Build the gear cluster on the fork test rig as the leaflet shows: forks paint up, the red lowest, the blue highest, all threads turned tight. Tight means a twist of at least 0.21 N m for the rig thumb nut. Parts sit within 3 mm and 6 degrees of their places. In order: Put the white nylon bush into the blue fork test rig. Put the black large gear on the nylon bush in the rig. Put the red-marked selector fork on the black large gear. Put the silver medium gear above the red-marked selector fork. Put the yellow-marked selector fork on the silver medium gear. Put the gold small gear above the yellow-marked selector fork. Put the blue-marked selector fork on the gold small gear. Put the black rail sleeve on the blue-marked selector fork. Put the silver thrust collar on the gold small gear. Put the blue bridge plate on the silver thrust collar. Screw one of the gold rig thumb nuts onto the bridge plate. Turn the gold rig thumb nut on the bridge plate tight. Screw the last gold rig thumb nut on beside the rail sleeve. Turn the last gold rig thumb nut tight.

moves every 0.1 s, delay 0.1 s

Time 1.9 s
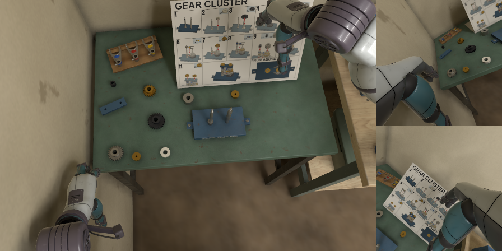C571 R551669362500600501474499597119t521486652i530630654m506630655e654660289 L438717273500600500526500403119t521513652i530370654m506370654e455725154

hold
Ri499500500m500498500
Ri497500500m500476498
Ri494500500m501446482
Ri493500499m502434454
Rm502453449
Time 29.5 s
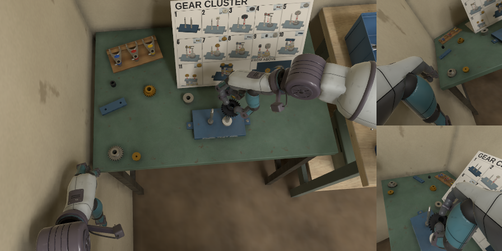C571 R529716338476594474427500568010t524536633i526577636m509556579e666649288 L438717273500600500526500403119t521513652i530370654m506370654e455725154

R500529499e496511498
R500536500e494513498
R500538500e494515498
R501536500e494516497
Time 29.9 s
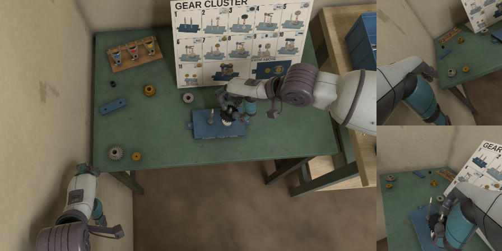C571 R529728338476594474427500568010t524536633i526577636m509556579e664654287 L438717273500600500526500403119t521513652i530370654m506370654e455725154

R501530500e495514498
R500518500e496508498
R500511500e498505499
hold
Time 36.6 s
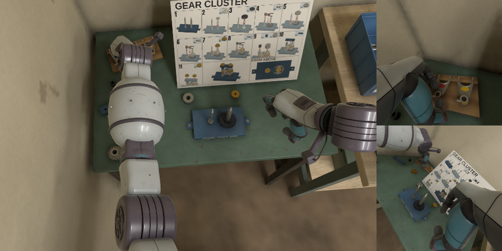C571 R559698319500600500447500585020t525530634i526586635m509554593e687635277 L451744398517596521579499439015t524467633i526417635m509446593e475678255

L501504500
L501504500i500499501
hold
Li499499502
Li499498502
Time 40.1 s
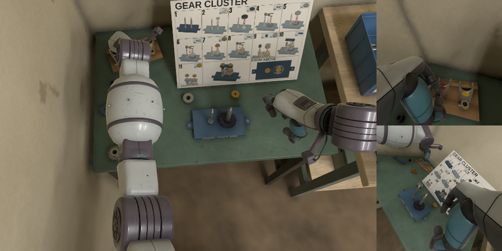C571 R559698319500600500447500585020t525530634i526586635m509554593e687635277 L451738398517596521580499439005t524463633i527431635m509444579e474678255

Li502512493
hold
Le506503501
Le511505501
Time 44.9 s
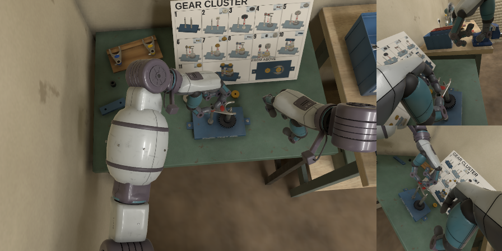C571 R559698319500600500447500585020t525530634i526586635m509554593e687635277 L518714337528593475417510445004t525463633i529432635m509444579e463698232

L500507500
L501505500
L501502501
L500501501
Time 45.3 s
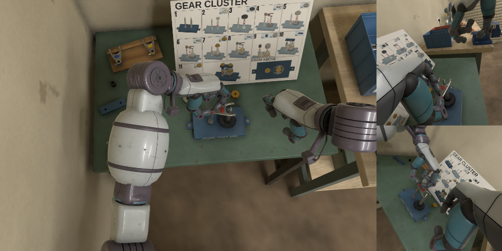C571 R559698319500600500447500585020t525530634i526586635m509554593e687635277 L518717337528593475417510445004t525463633i529432635m509444579e463699232

hold
L499501499
hold
L500500499
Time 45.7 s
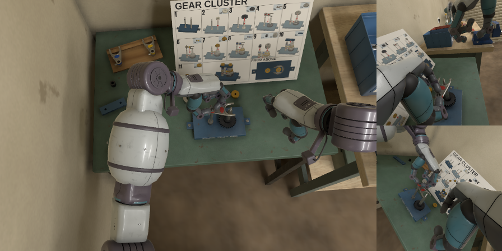C571 R559698319500600500447500585020t525530634i526586635m509554593e687635277 L517717337528593476417510445004t525463633i529432635m509444579e463699232

L501501499
hold
L500501500
hold
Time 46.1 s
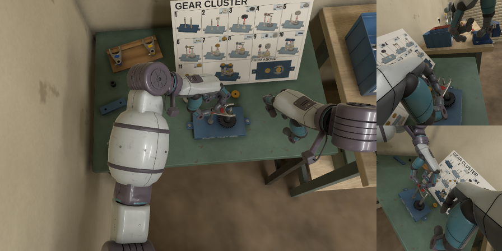C571 R559698319500600500447500585020t525530634i526586635m509554593e687635277 L518718337528593475417510445004t525463633i529432635m509444579e463700232

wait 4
L500499500
hold
hold
Lt503488496i502512492
hold
L500499500
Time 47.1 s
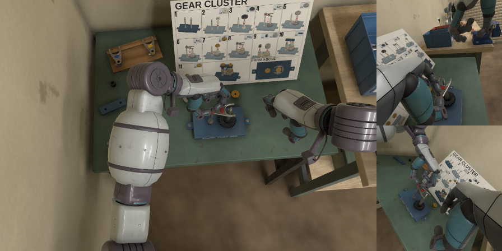C571 R559698319500600500447500585020t525530634i526586635m509554593e687635277 L518718337528593476417510445004t525462633i530432635m509444579e463699232

L501498499i497512491
hold
L501498500
L501499501
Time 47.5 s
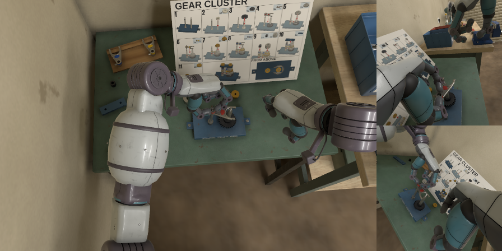C571 R559698319500600500447500585020t525530634i526586635m509554593e687635277 L518717337528593476417510445003t525462634i534433634m509444579e463699232

hold
L500501500t504488495i496512492
L500502500
hold
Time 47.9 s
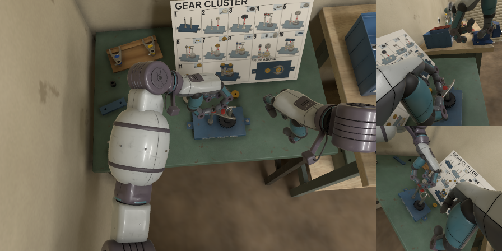C571 R559698319500600500447500585020t525530634i526586635m509554593e687635277 L518717337528593476417510445004t525462634i532433635m509444579e463699232

Li502511493
hold
L500501499
hold
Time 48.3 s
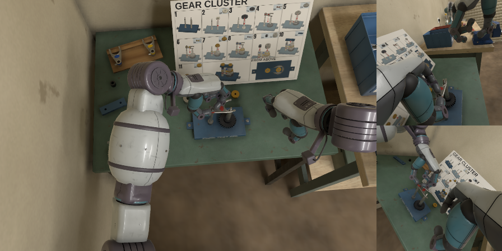C571 R559698319500600500447500585020t525530634i526586635m509554593e687635277 L518717337528593476417510445005t527464635i528432635m509444579e463699232

L500502500
hold
L500503500
L500504500
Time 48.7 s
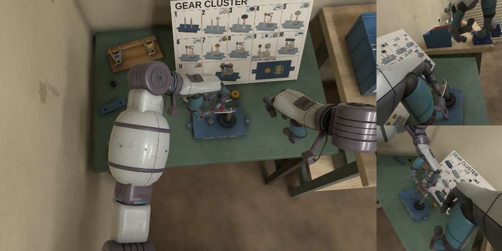C571 R559698319500600500447500585020t525530634i526586635m509554593e687635277 L518717337528593476417511445005t527464635i528432634m509444579e463699232

hold
hold
L500502500t501486494i502510494
L500500500
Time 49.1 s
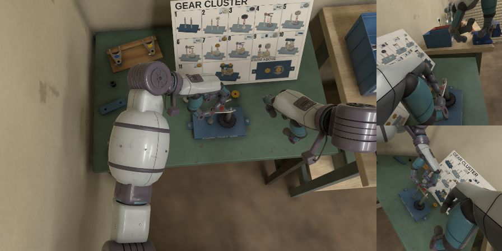C571 R559698319500600500447500585020t525530634i526586635m509554593e687635277 L518718337528593476417511445005t527464634i528432634m509444579e463699232

L500499500
L500497500
hold
hold
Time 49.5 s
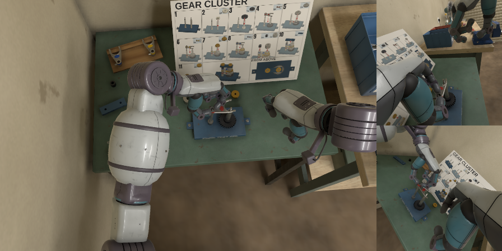C571 R559698319500600500447500585020t525530634i526586635m509554593e687635277 L518717337528593475417510445005t527463634i528432634m509444579e463699232

hold
hold
Le497498501
Le487492500
Le479487500
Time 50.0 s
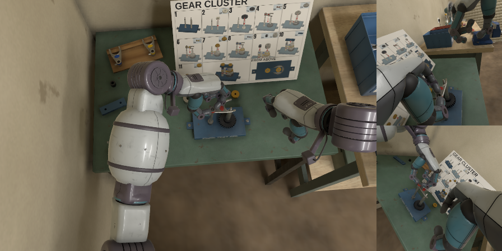C571 R559698319500600500447500585020t525530634i526586635m509554593e687635277 L518717337528593475417510445005t527463634i528432634m509444579e463699232

L499499500e477484501
Le482487501
hold
hold
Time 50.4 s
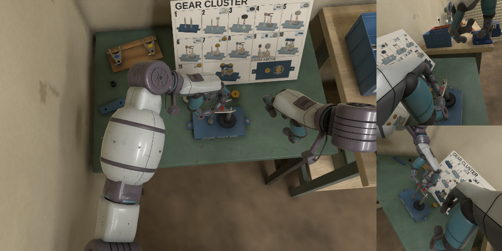C571 R559698319500600500447500585020t525530634i526586635m509554593e687635277 L518717337527593475417510445005t527463634i528432634m509444579e455693232

Lt500486494i502511494
hold
hold
L501500500500506498500
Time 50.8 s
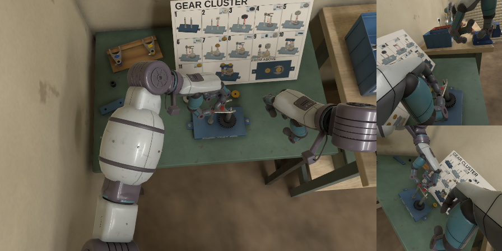C571 R559698319500600500447500585020t525530634i526586635m509554593e687635277 L518717337528593475417510445005t526463634i527432635m509444579e454693232

L501501500500512497500
L502501501499515497500
L502500502499515498500
L502500501500510499500
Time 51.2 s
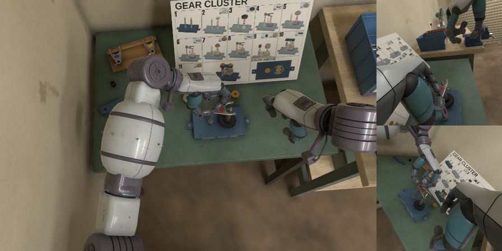C571 R559698319500600500447500585020t525530634i526586635m509554593e687635277 L518717337527592471411513457005t526463634i527432635m509444579e457691237

hold
hold
hold
L498499500
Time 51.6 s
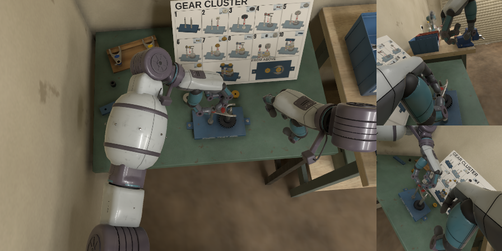C571 R559698319500600500447500585020t525530634i526586635m509554593e687635277 L519717337526592469407514465005t526463634i527432635m509444579e459689240

hold
L499501500
hold
L500501500
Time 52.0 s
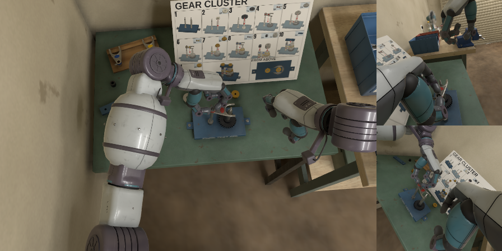C571 R559698319500600500447500585020t525530634i526586635m509554593e687635277 L518717337525592469407514465005t526463634i527432635m509444579e459688240

L499501501
hold
Lt499487494
L500501499
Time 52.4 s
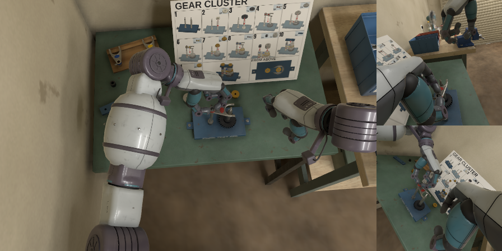C571 R559697319500600500447500585020t525530634i526586635m509554593e687635277 L518717337525592469407514465005t526463634i527432635m509444579e459688240

hold
L501501499
L501501500
hold
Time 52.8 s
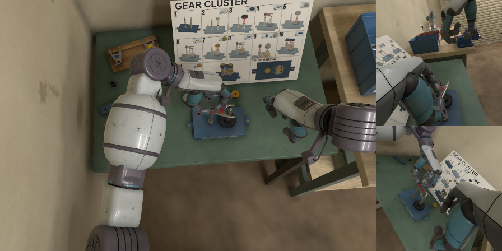C571 R559698319500600500447500585020t525530634i526586635m508554593e687635277 L518717337525592469407514465005t525463634i527432635m509444579e459689240

L500502500
hold
hold
hold
L500501500
